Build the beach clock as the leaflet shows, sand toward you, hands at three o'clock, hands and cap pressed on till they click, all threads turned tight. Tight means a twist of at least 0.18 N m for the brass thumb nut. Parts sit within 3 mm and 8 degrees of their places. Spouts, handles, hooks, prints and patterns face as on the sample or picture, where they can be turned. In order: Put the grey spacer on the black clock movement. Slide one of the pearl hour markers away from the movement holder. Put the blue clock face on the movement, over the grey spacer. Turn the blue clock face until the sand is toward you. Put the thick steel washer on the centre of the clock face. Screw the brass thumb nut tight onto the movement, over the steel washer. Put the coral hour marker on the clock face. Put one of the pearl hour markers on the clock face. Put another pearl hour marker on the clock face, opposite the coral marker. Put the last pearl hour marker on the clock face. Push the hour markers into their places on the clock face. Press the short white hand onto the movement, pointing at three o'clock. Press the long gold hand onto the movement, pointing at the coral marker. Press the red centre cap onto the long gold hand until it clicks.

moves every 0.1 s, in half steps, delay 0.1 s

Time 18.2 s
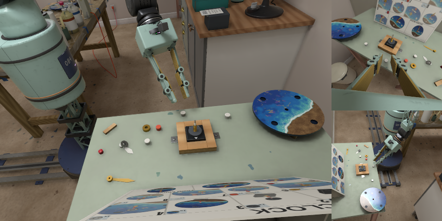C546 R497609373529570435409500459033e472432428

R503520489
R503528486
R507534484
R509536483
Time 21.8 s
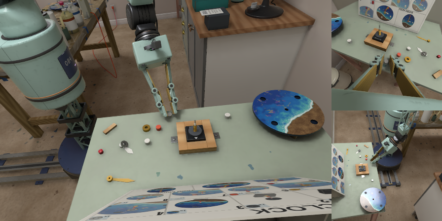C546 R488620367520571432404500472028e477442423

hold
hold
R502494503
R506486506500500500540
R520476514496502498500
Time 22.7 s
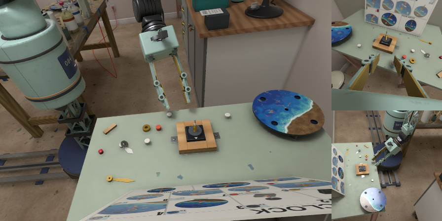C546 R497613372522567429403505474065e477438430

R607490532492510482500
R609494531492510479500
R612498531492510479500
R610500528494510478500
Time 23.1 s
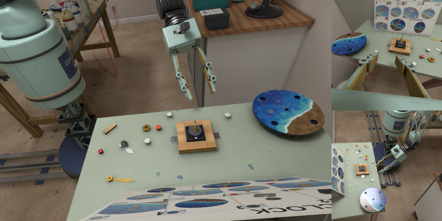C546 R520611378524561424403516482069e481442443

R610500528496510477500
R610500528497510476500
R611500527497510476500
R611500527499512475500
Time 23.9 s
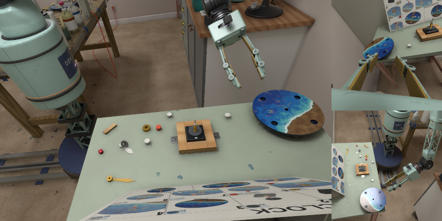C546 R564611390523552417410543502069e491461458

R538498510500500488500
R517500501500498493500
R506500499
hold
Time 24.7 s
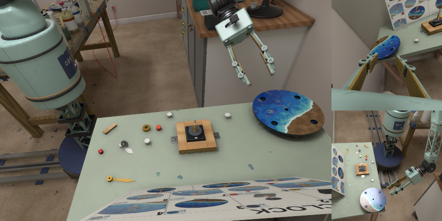C546 R571611392526550417414551504069e493465460

R502508496495512480460
R501510495494514474460
R503512493491514468468
R500514493491514466500
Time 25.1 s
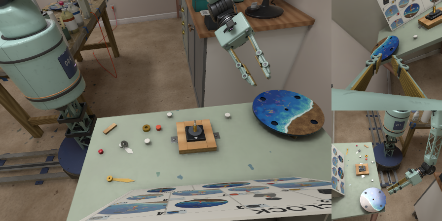C546 R571612391525544414422562509039e495470462

R500512493491512466500
R501512495491510466500
R502514496492510463500
R501514495492510463500
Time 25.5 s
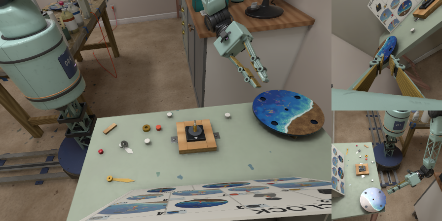C546 R571615389527532409443581512022e498480463

R500510493492508463500
R500512493492506463500
R501510495492506463500
R500512493493504465500
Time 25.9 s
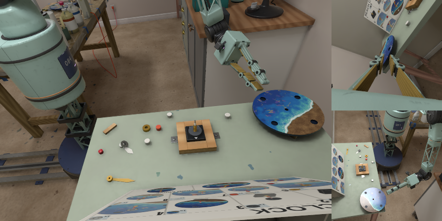C546 R572618388528521406468594511022e501490465

R504508491493504465500
R503508486495502468500
R505508485496502474500
R505506481496500481500
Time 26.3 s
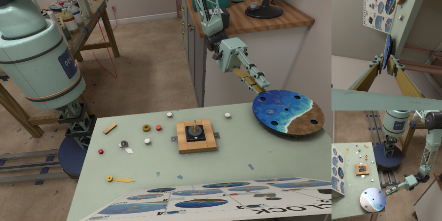C546 R572620386529511405491599508022e503500464

R507504477497500490500
R507504473498498497500
R509502472499498498500
R508502474
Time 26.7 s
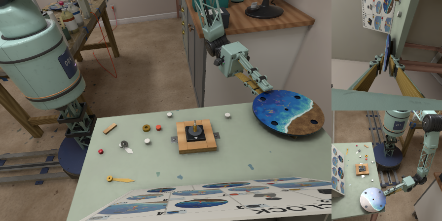C546 R574620382529507405498600507022e504505461

R506500483497500499500
R504498491495500499500
R502500496492498498500
R501498497492498498500
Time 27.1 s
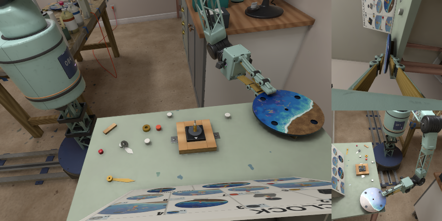C546 R575620377529504404499600504022e504507458

hold
R500500500497500499500
hold
hold
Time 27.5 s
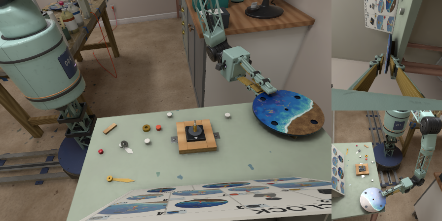C546 R575620377530501405500600501022e504510458

R500498500500500500478
hold
hold
hold
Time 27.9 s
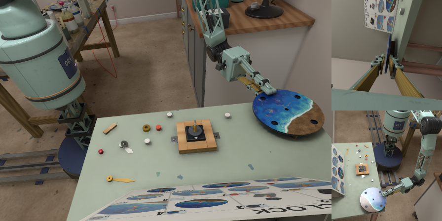C546 R575620377530501405500600501009e504510458

hold
hold
hold
hold
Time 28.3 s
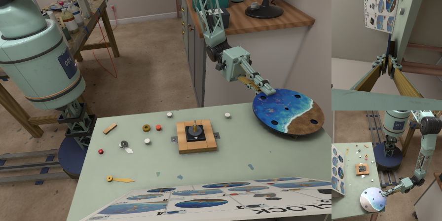C546 R575620377530501405499600501007e504510458

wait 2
R497494499
R495486499499502498500
R486472497499506498500
R475464494497510499500
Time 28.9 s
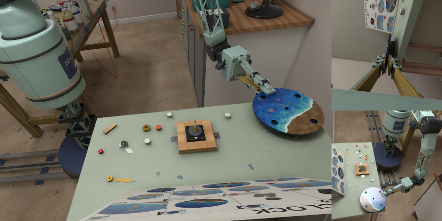C546 R575619377530501405500600501007e504509458

R456452489497516499500
R440448485497522499500
R422454481497528499500
R411460479497530499500
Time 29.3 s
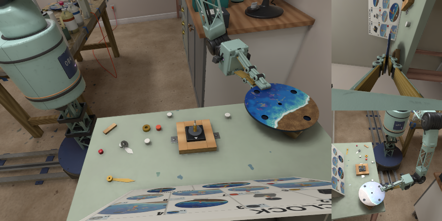C546 R568612375523501403500600502007e503500457

R404468476496532500500
R400472473496532500500
R400480473496532500500
R399484474497532499500
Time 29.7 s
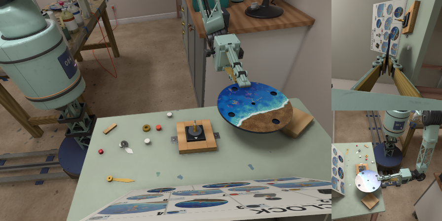C546 R550604371503502400500600502007e502493455

R401492475497532499500
R404498476497530499500
R415508478497528502500
R431512483497524502500
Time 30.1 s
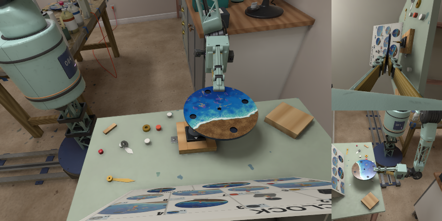C546 R527601365481502402501600501007e501490450

R454514490497518502500
R473512493497510499500
hold
R495502499
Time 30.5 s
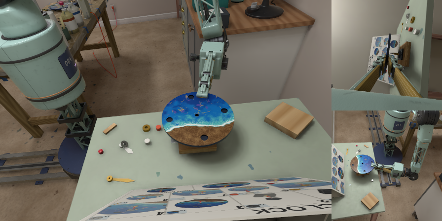C546 R516604363468500405500600500007e501493446

hold
hold
R502500499497502502500
R502504499
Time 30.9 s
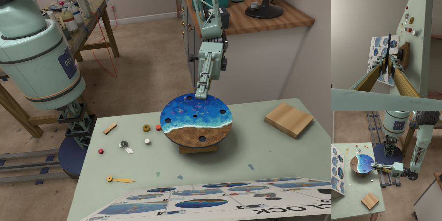C546 R515604362468501405501600500007e501493446

R500510500
R498518501
R500526500498498501500
R502530499
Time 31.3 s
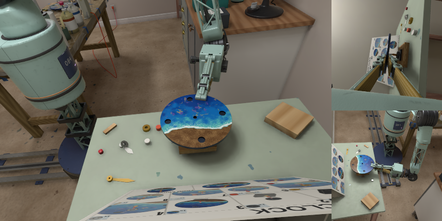C546 R515606362467500406500600500007e502496445

R500528500
R500524500
R499516498
R500508500
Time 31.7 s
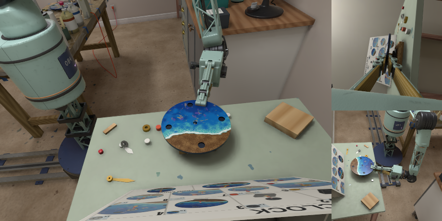C546 R516612362467499405500600499007e503502445

hold
hold
hold
R500504500
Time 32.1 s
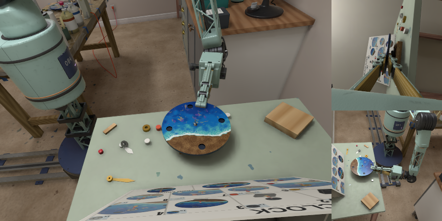C546 R516613362468500405500600500007e503503445

R500508500
R499516498
R499518498
R500518500
